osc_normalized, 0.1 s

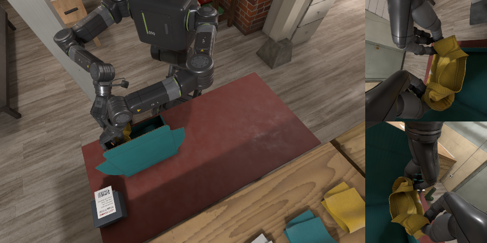R 558 -2 232, 9 10 -99, 99 10 10, 1, tips 9 40 124, 17 55 125, 4 57 127, -12 44 119, -27 50 109. L 638 92 232, 26 31 -91, -27 93 24, 1, tips 17 -44 124, 21 -60 125, 4 -58 126, -12 -53 121, -28 -55 110. Base. Camera 773 465 932, -42 -23 -88, -40 92 -5

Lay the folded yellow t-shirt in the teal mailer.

[-0.037, 0.023, -0.002, -0.017, 0.021, -0.013, 1.00, 0.000, 0.000, 0.000, 0.000, 0.000, 0.000, 0.000, 0.000, 0.000, 0.000, 0.000, 0.000, 0.000, 0.000, 0.000, -0.036, 0.023, -0.001, 0.000, 0.000, 0.000, 1.00, 0.000, 0.000, 0.000, 0.000, 0.000, 0.000, 0.000, 0.000, 0.000, 0.000, 0.000, 0.000, 0.000, 0.000, 0.000, 0.000, 0.000, 0.000]
